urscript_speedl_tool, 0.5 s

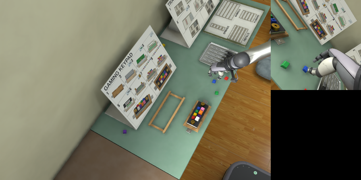R 276 1257 825, -1 100 0, -90 0 43, 12, tips 13 22 105, 12 57 106, 5 36 62, -8 34 55. Base. Camera 1312, -9 85 52, 99 10 0

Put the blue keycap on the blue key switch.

speedl(in_tool([-0.007, 0.000, 0.031, 0.01, 0.00, -0.01]), a=5)
rq_move(218)
set_thumb([0.000, 0.000, 0.000])
set_index([0.000, 0.000, 0.000])
set_middle([0.000, 0.000, 0.000])
set_ring([0.000, 0.000, 0.000])
set_base([0.000, 0.000, 0.000])
